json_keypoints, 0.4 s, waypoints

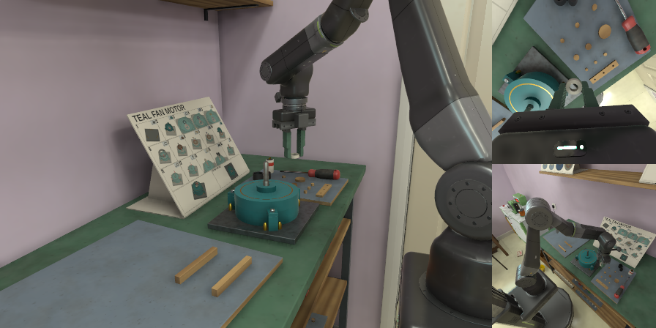R 468 -319 140, 0 -1 -100, -64 -77 0, 30. Base. Camera 187 648 403, 39 -88 -28, -92 -40 -3
{"arm": {"points": [467.9, -318.4, 259.7, 484.3, -299.8, 139.7, 452.1, -338.4, 139.8]}, "base": [0.0, 0.0, 0.000]}

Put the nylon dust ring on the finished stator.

{"arm": {"points": [494.5, -181.8, 312.3, 500.0, -173.3, 192.3, 489.2, -190.1, 192.3]}, "base": [-0.1, 0.0, 0.000]}
